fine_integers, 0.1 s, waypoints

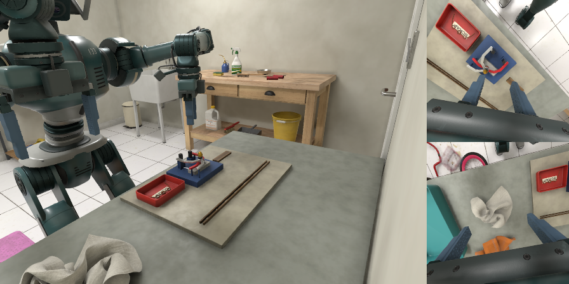R 476 -251 266, 0 0 -100, 0 100 0, 110. L 435 150 190, 0 0 -100, -50 87 0, 50. Base. Camera 922 -444 413, -53 77 -37, 83 56 -3
47631,-25053,26595,2,-31410,-7,11000,43481,15016,19040,-8075,30326,51,4991,0,0,0

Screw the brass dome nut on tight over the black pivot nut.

47628,-25028,26601,2,-31413,5,11000,36422,18406,20404,-8347,30346,127,4991,-20,8,1
